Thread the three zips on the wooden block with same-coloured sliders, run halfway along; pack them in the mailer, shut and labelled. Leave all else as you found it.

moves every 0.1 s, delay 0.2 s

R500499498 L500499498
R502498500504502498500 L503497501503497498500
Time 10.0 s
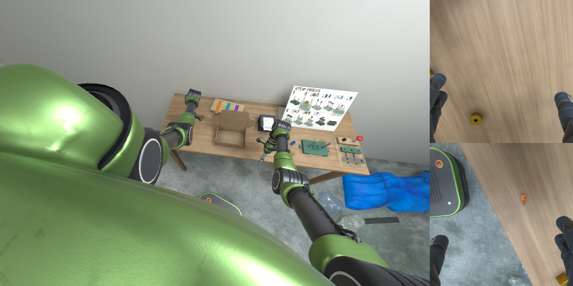C564 R577720339500600500548500588126t500425646i512574647m488574647e566635275 L458720395500600500452500412126t500575645i512426647m488426647e459636328

R505495502510506496500 L506495506508492496500
R511494506516510494500 L512497516512487493500
R517496510520513493500 L518502526514484491500
R526499517524517493500 L525506536514481489500
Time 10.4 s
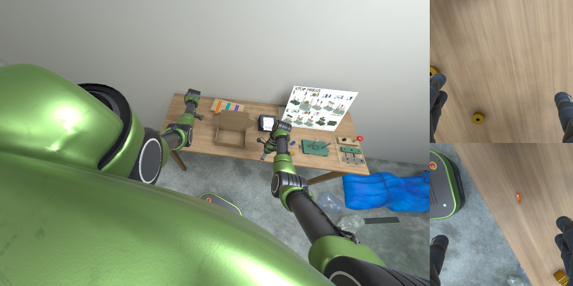C564 R578719340503600506551494586126t500425646i512574647m488574647e565637272 L459719396503600505457505410126t500575645i512426647m488426647e459637327

R536502525527521494500 L531509543514479487500
R543500531529524496500 L536506546514476485500
R547495533531527499500 L540500544513473483500
R546483529531528502500 L542487536512471481500
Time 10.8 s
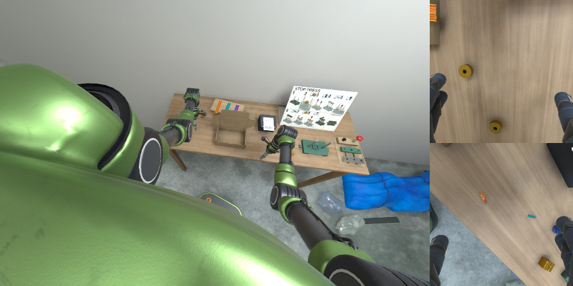C564 R588719347514594531565468568126t500425646i512574647m488574647e565643262 L468722410512597522479524405126t500575645i512426647m488426647e459634332

R544469521531528505500 L543472525510470479500
R538455512529527508500 L541459511508471479500
R532446503526524510500 L538450499506474480500
R526441497522522511500 L535446490504477482500
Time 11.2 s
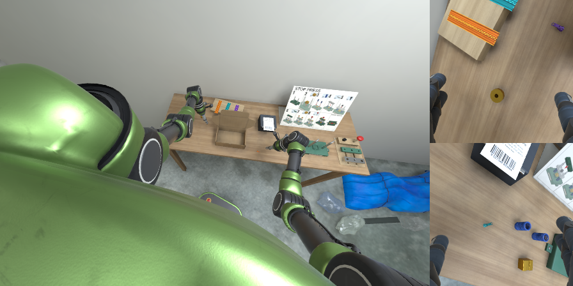C564 R603713357526580555583452530126t500425646i512574647m488574647e567646254 L481717421521589540518537409126t500575645i512426647m488426647e459630335

R523439493518519512500 L533444486502480483500
R522438491514518513500 L532445485501481484500
R523438490511517514500 L532445485499482484500
R526440491509517516500 L534446486498482485500
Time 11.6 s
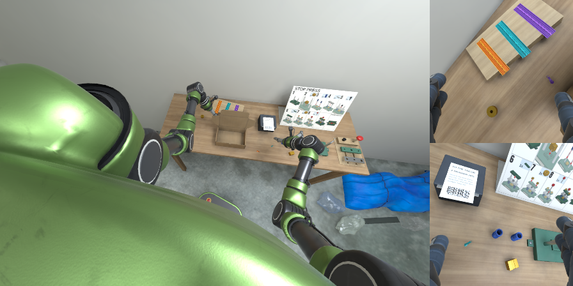C564 R612693358532568566592461496126t500425646i512574647m488574647e566649246 L493700421526582550549534419126t500575645i512426647m488426647e460640322

R531442492506518517500 L536446488496481485500
R535449496502519519500 L539451492495481485500
R537459499498519520500 L541455497493480486500
R533471503494518519500 L538465501491481487500
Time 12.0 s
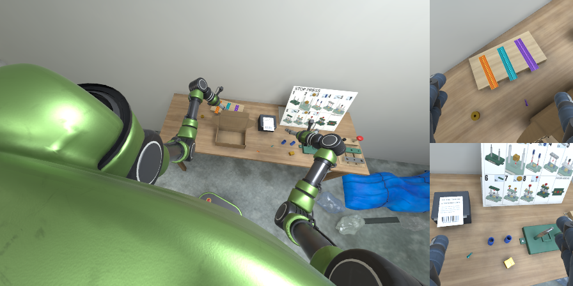C564 R621673355533568565594479474126t500425646i512574647m488574647e569649245 L505682417528579554570521432126t500575645i512426647m488426647e461645314

R526480504491516517500 L532474504489481489500
R516488503492512513500 L521483504491486492500
L510491502494492496500
R502497499
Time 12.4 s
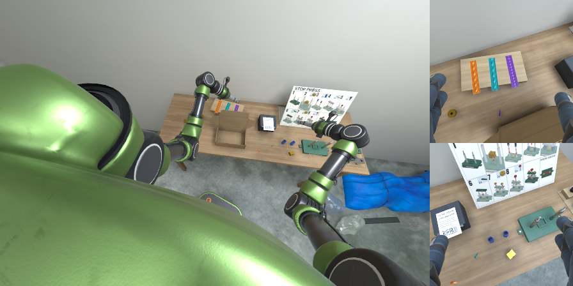C564 R632664356529579554590497456126t500425646i512574647m488574647e577644252 L517670417528581552586504448126t500575645i512426647m488426647e464644315

hold
R499499498500500500500
L500499499
B501500502
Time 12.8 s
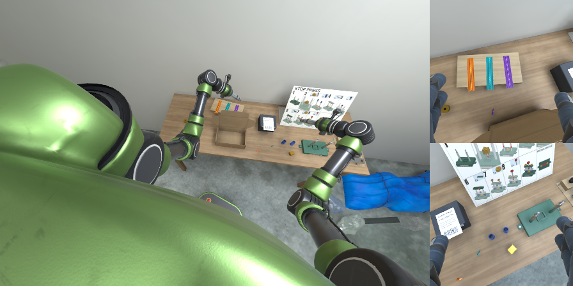C564 R633663356528582550588500452126t500425646i512574647m488574647e580643255 L519669417527582550588500452126t500575645i512426647m488426647e466643316

B504498511
R500499500 B510495526
B517493543
B522491556
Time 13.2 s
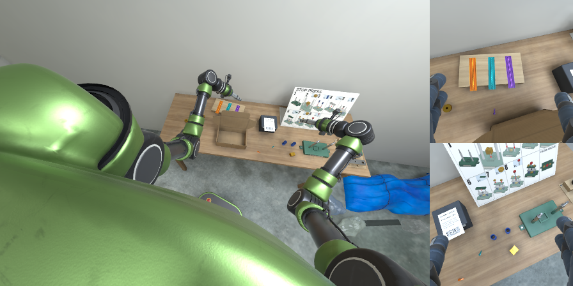C564 R633663356527582551588500452126t500425646i512574647m488574647e580643255 L519669418527582550588500452126t500575645i512426647m488426647e467643317

B525490565
B526489568
B525490565
B522492556
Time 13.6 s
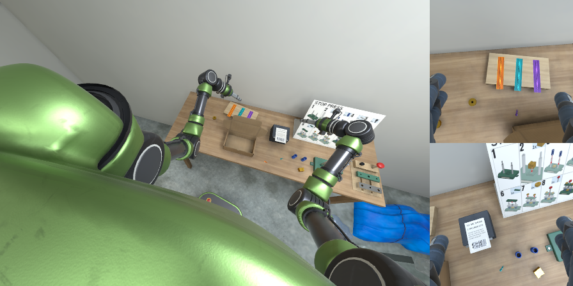C564 R633663356527582550588500452126t500425646i512574647m488574647e581642256 L519669418527582550588500452126t500575645i512426647m488426647e466643317

B517494543
B510496527
hold
hold
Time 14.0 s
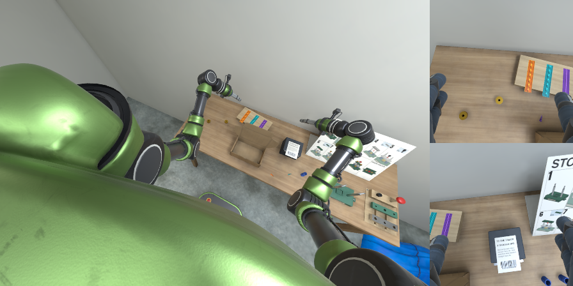C564 R633663355528582550588500452126t500425646i512574647m488574647e579642253 L518669417527582550588500452126t500575645i512426647m488426647e466643315

hold
hold
hold
hold
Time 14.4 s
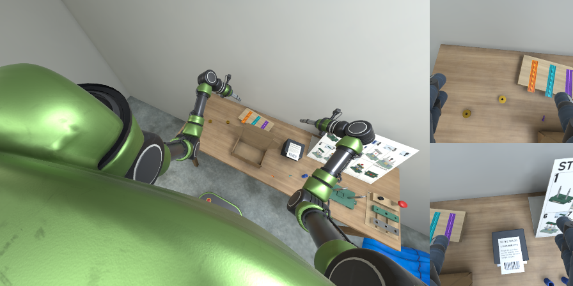C564 R633663356528582551588500452126t500425646i512574647m488574647e580643255 L519669417527582550588500452126t500575645i512426647m488426647e466643317

hold
hold
hold
R496499495500500501500t500501500i500499500m500499500 L499498493500500499500t500498500i500502500m500502500
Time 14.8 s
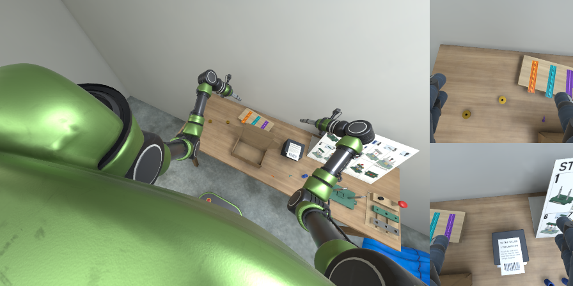C564 R633663356527582550588500452126t500425646i512574647m488574647e580642255 L519669417527582550588500452126t500575645i512426647m488426647e466643316

R492501493t500510500i500490500m500490500 L499499490499501498500t500490500i500510500m500510500
R489503491499500502500t500512500i500488500m500488500 L499501486498501498500t500488500i500512500m500512500
R487506489499499502500t500511500i500489500m500489500 L499503483497501498500t500489500i500511500m500511500
R483509487499499502500t500510499i500490499m500490499 L498507477498501498500t500489500i500511500m500511500
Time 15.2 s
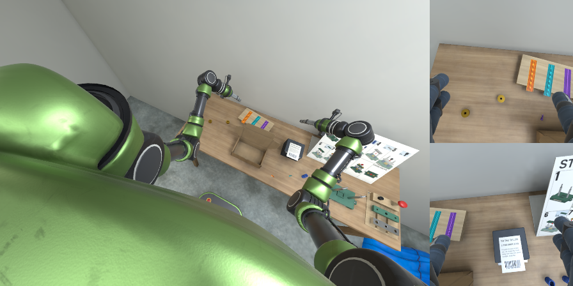C564 R632663355527582550588501452121t500430646i512568647m488568647e580643255 L519669416528582550588499452121t500570646i512432647m488432647e466643316

R480515483499499502500t500511500i500489500m500489500 L498510472498501498500t500489500i500511500m500511500
R477518481499500502500t500511500i500489500m500489500 L498513468498501498500t500489500i500511500m500511500
R476520480499500502500t500512500i500488500m500488500 L499515467498501498500t500489500i500511500m500511500
R476521481499500502500t500511500i500489500m500489500 L500517467498501498500t500489500i500511500m500511500
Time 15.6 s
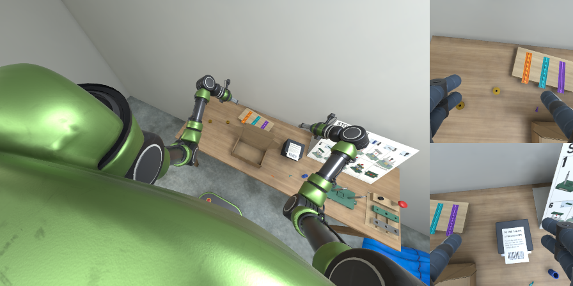C564 R626667350524583549588502453094t500444646i512555647m488555647e576645251 L518672408531583547587496451093t500556646i512445647m488445647e464646310

R476522482t500511500i500489500m500489500 L500519468498500499500t500489500i500511500m500511500
R476523483499499502500t500511500i500488500m500488500 L501520468498500499500t500489500i500511500m500511500
R476524483t500512500i500488500m500488500 L501520468498500500500t500489500i500512500m500512500
R475524483498499502500t500512500i500488500m500488500 L502520468498501500500t500488500i500512500m500512500
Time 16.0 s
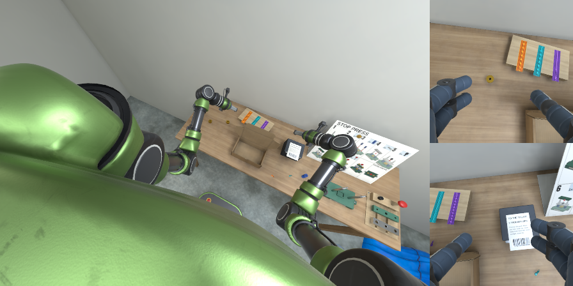C564 R618674344523584548588503453068t500457646i512542647m488542647e570649244 L519678398532583545587493451068t500543646i512458647m488458647e462650301

R475524483t500512500i500488500m500488500 L503521468498501500500t500488500i500512500m500512500
R475525484498500501500t500508498i500493499m500493499 L504522469498501500500t500495499i500504499m500504499
R475525485499500501500t500503500i500497500m500497500 L505522469498500500500t500484495i500513497m500513497
R475525487499500501500t500508498i500494499m500494499 L506523470498500500500t500495499i500504499m500504499
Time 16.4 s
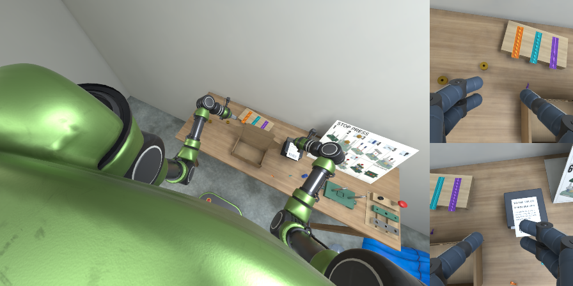C564 R610683339521586547588504454041t500470646i512528647m488528647e564652237 L519685387533584543586492450042t500530646i512471647m488471647e460652292

R475526487498500502500t500517495i500487497m500487497 L506523471498500500500t500485496i500512498m500512498
R475526488t500504499i500496499m500496499 L507523472498500501500t500505502i500498501m500498501
R474526490498500501500t500495502i500502501m500502501 L508524472498500502500
R473526491498500501500 L509524472498500502500
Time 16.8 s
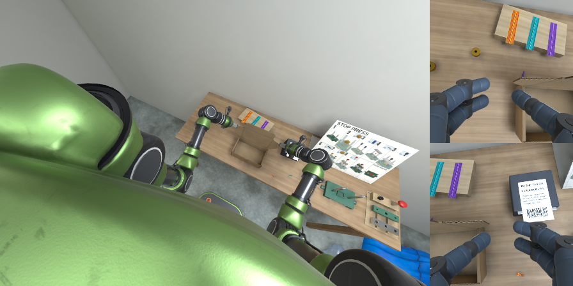C564 R602691335519587545588505453020t500482643i512520645m488520645e559654231 L522693378533585541586491450022t500519643i512480645m488480645e458654284

R473526492498500501500t500494502i500505501m500505501 L510524472498500502500i500497501m500497501
R473526492497500501500 L510524472498500502500
R473526493 L510524473499500503500
R474525493498500500500 L509524475499500503500
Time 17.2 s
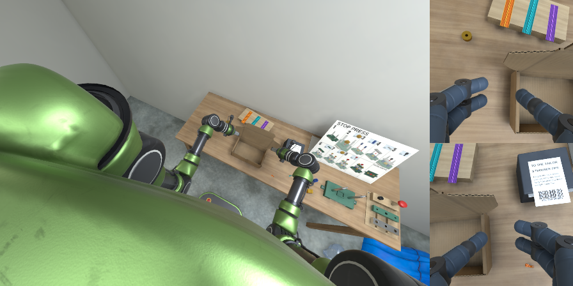C564 R593700332519588543588504453033t500474646i512524647m488524647e555654226 L525701369530587539587492451033t500526645i512475646m488475646e456654278

R475525494498500500500 L509524476499500503500
R477524494498500500500 L509523478499499504500
R478523495498500499500 L508522479499499504500
R482519496498500499500 L507519484499499504500
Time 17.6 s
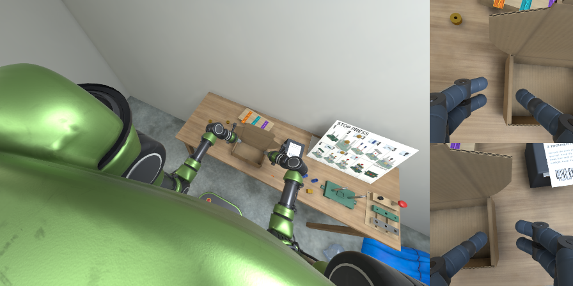C564 R584709330518590541588503453034t500474646i512525646m488525646e552654222 L528709360527589538587494451034t500526645i512475647m488475647e455654274

R486517497 L505516487500500503500
R490513498498501499500 L504514491500500503500
R493511498 L504511494500500503500
R495507499 L502508496
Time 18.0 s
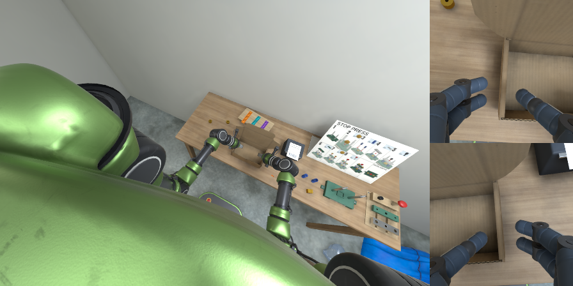C564 R579716329519590539588501453034t500474646i512525646m488525646e551654220 L530716355523590537588498452034t500526645i512475647m488475647e454654272

L501503498
hold
hold
hold
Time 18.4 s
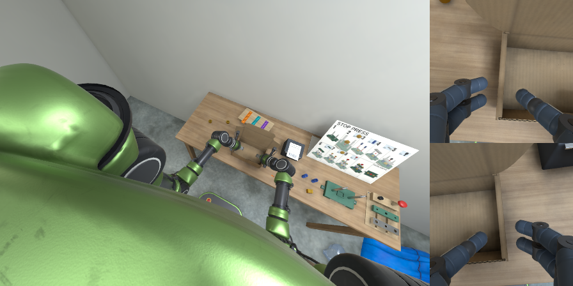C564 R577719329520591537588500452034t500474646i512525646m488525646e551654220 L531719354520591537588500452034t500526645i512475647m488475647e454654273

hold
hold
R499499499 L500499499
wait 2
R501507501500499500500 L500507499500499500500
R503514503500498500500 L500514500500498500500
R504521504 L501521502
R503523504 L502522503
R502523504 L502523504
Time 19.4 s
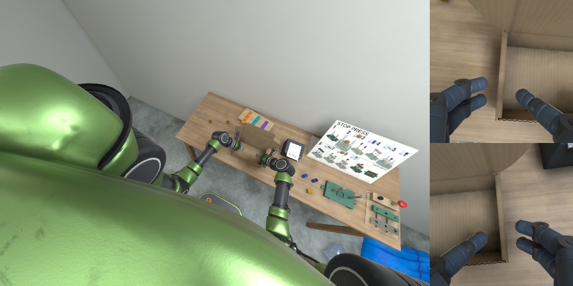C564 R578721330520591537588500453034t500474646i512525646m488525646e552654221 L531721354520591537588500453034t500526645i512475647m488475647e454654273

R501521504 L501522503
R501515502 L501515502
hold
hold
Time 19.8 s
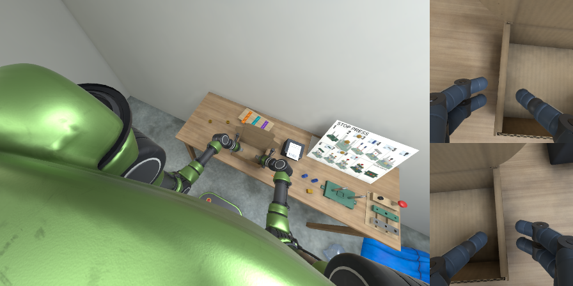C564 R578728331520591537589500454034t500474646i512525646m488525646e553654224 L532728355520591537589500453034t500526645i512475647m488475647e456654276

hold
hold
Rt500505500i500495500m500495500 Lt500496500i500505500m500505500
hold
Rt500505500 Lt500496500i500505500m500505500
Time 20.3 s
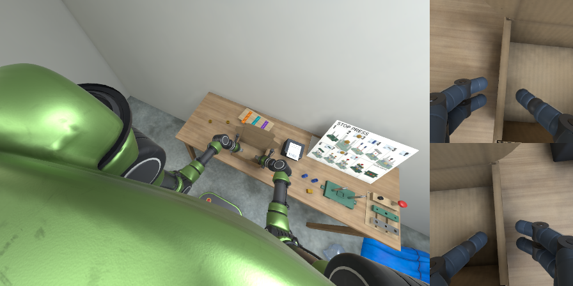C564 R579730332520591538589500454034t500474646i512525646m488525646e553654226 L532730356520591537589500453034t500526645i512475647m488475647e457654276

Rt500505500i500495500m500495500 Lt500496500i500505500m500505500
Rt500505500i500495500m500495500 Lt500496500i500505500m500505500
Rt500505500 Lt500496500i500505500m500505500
Rt500505500i500495500m500495500 Lt500496500i500505500m500505500
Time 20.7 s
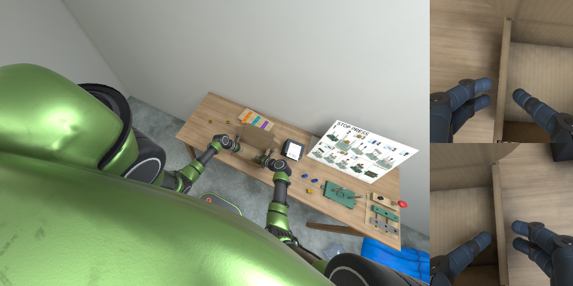C564 R579730332520591538589500454024t500480646i512520646m488520646e553654225 L532730356520591537589500453025t500522645i512480647m488480647e457654276

Rt500505500i500495500m500495500 Lt500496500i500505500m500505500
Rt500505500 Lt500496500i500505500m500505500
Rt500505500i500495500m500495500 Lt500496500i500505500m500505500
Rt500505500i500495500m500495500 Lt500496500i500505500m500505500
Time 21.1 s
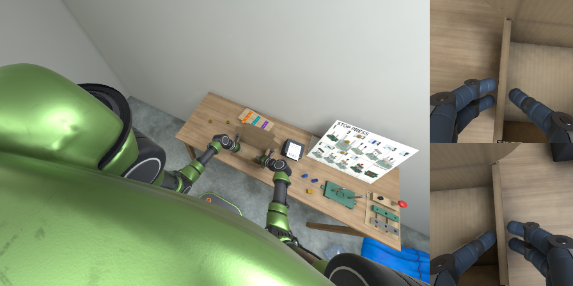C564 R579730332520591538589500454012t500486646i512515646m488515646e553654225 L532730356520591537589500453014t500517645i512486647m488486647e457654276

Rt500501500i500499500m500499500 Lt500496500i500503500m500506500
Rt500507497i500495498m500495498 Lt500499500i500502499m500502499
Rt500513493i500490495m500490495 Lt500494497i500506497m500506497
Rt500517491i500487494m500487494 Lt500488494i500511495m500510495
Lt500484492i500513494m500513494
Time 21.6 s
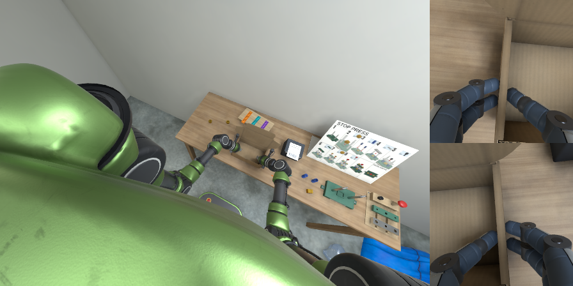C564 R579730332520591538589500454007t500488646i512513647m488512647e553654226 L532730356520591538589500453007t500514646i512489647m488490648e457654276

Rt500516492i500487494m500487494
Li500513494m500513494
hold
hold
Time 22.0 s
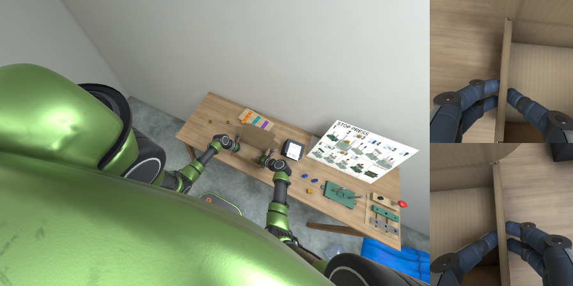C564 R579730332520591537589500454004t500490645i512512646m488511646e553654225 L532730356520591537589500453004t500512644i512491646m488491646e457654276

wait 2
R499494500 L499494500
R499485500 L499485500
R491480503 L492480503
R477481509 L478481509
R464486516 L464486516
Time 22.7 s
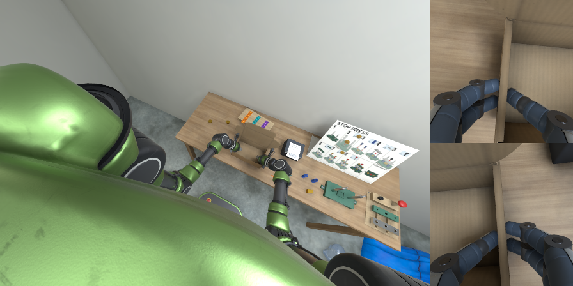C564 R578728332520591537589500454004t500490645i512512646m488511646e553654225 L532728356520591538589500453004t500512644i512491646m488491646e456654276

R455492520 L456491521
R452495522 L452496522
R451498522 L452498523
R451499522 L452500522
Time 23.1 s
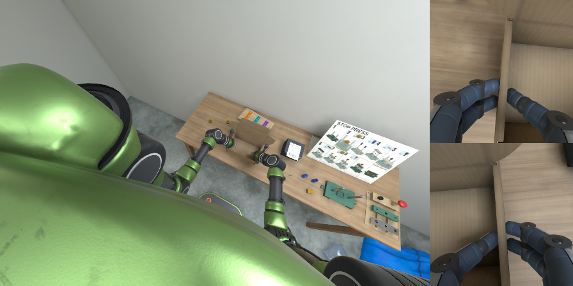C564 R567724337520591537588500453004t500490645i512512646m488511646e553654226 L521723362520591537588500453004t500512644i512491646m488491646e455654274

R452499521 L452499522
R452499522501500501500 L452500522
R451499521 L452499522
R451499522 L452499522
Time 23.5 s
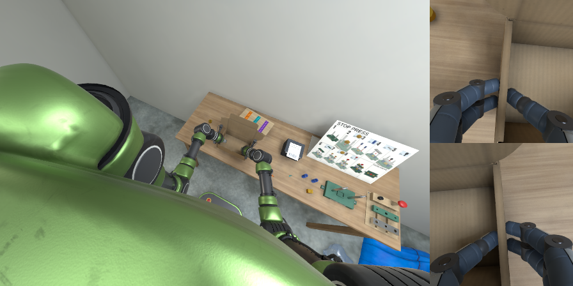C564 R553723344520591537588499453004t500490645i512512646m488511646e552654230 L507723368520591537588500453004t500512644i512491646m488491646e455654275

R451499522 L452499522
R452499521 L452499522500501500500
R452498521 L452499523
R452498521 L452500522
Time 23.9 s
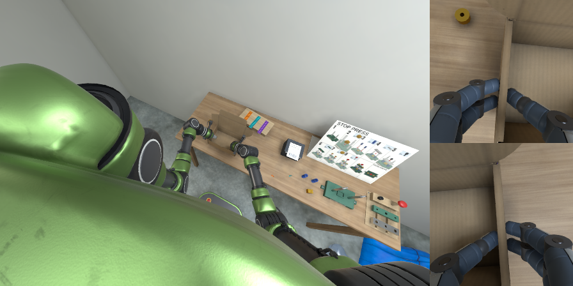C564 R535724352520591538588500453004t500490645i512512646m488512646e550653239 L489723377520590537588500453004t500512644i512491646m488491646e455654279

R452499521 L452499522
R452499521 L452499522
R452500521 L453500522
R453502521500501500500 L454503521
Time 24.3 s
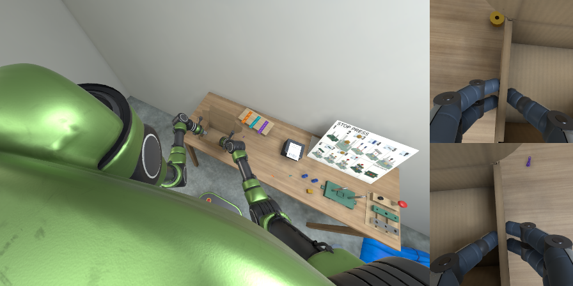C564 R519724360520591538588500453004t500490645i512512646m488511646e545650248 L472724385521590537588499452004t500512644i512491646m488491646e454653287

R455507520 L456507520
R464512515 L465512515
R478517508 L479518509
R491517502 L492517502
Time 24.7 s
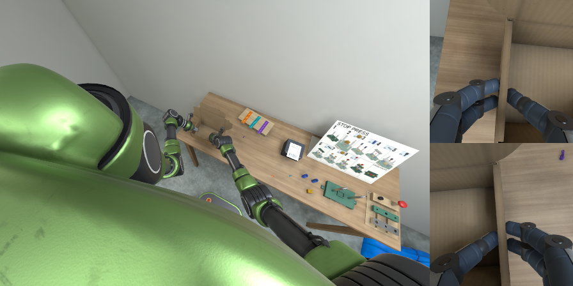C564 R503725367521591537588500452004t500490645i512512646m488512646e537644261 L457725392521590537588499452004t500512644i512491646m488491646e450651297

L499510499
R501504498
hold
hold
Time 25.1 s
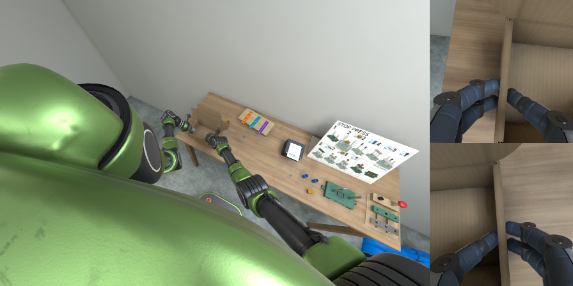C564 R500731368520591537588500452004t500490645i512512646m488512646e532638268 L454730393521591537588500452004t500512644i512491646m488491646e447649302

hold
hold
hold
hold
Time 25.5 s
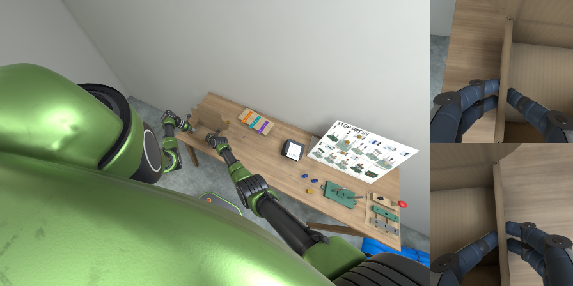C564 R500731369520591537588500452004t500490645i512512646m488512646e532638269 L453731394520591537588500453004t500512644i512491646m488491646e447649303

L502499498
hold
Rt500515493i500486494
hold
hold
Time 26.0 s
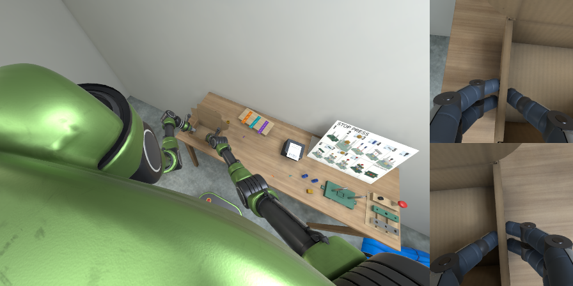C564 R500731369520591537588500452004t500490645i512512646m488512646e532638269 L454731394520591537588500453004t500512644i512491646m488491646e447649303

Rt500508497i500493498m500493498 Lt500493497i500506497m500507497
Rt500500499i500499500m500499500 L501498499t500501500i500501500m500501500
Rt500498500i500501500m500501500 Lt500502500i500499500m500499500
Rt500497500i500503500m500503500 Lt500503500i500497500m500497500
Rt500497500i500504500m500504500 Lt500503500i500496500m500496500
Rt500491500i500508500m500508500 Lt500508501i500490500m500490500
Rt500489500i500510500m500510500 Lt500508501i500488500m500489500
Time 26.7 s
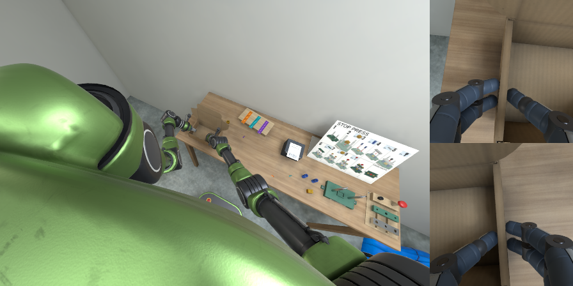C564 R500731369520591537588500452008t500488645i512514646m488513646e532638269 L454730394520591537588500453009t500514645i512489647m488488647e447649303

Ri500507500m500507500 Li500491500m500491500
Lt500504500
R501498498 Li500499500
hold
